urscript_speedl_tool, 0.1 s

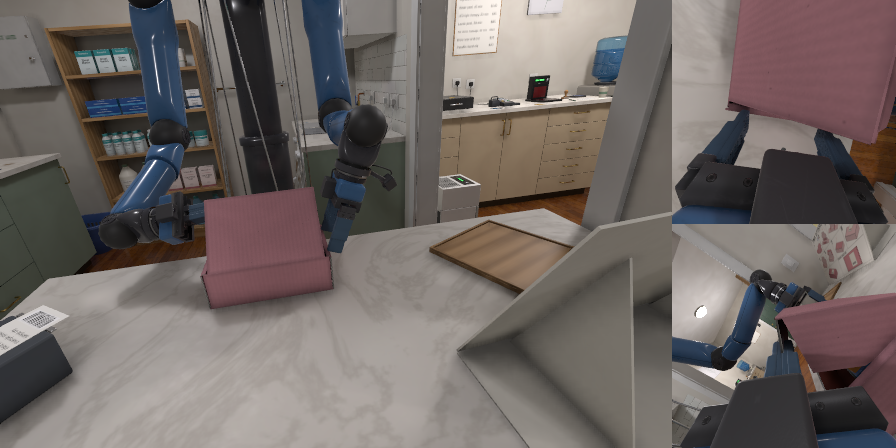R -254 232 636, 99 -15 2, 12 73 -68, 2. L -31 297 611, -35 93 -6, -16 0 99, 88. Base. Camera 378, -3 41 91, 100 8 0

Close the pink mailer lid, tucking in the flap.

speedl(in_tool([0.000, 0.013, 0.000, 0.08, -0.05, -0.16]), a=5) # right
rq_move(255) # right
speedl(in_tool([0.000, 0.000, 0.000, 0.00, 0.00, 0.00]), a=5) # left
rq_move(16) # left
set_base([0.000, 0.000, 0.00])
